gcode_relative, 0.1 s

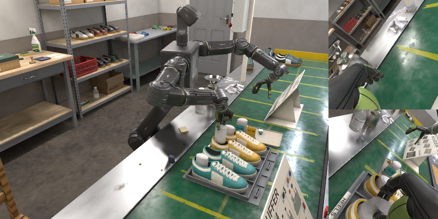R 288 -263 169, 0 -2 -100, 25 97 -2, 28, tips 16 26 124, 24 68 125, 7 69 125, -10 43 56, -22 42 51. L 517 306 143, -3 -2 -100, 76 -65 -1, 94, tips 15 7 124, 21 -101 126, 4 -101 125, -13 -102 121, -28 -99 105. Base. Camera 356 -1493 837, -26 87 -43, 96 28 -1

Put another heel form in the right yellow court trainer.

T1 G91 G1 X0.3 Y0.5 Z-12.9 A0.0 B0.0 C0.0 S12.9
T2 G91 G1 X0.0 Y0.0 Z0.0 A0.0 B0.0 C0.0 S94.0
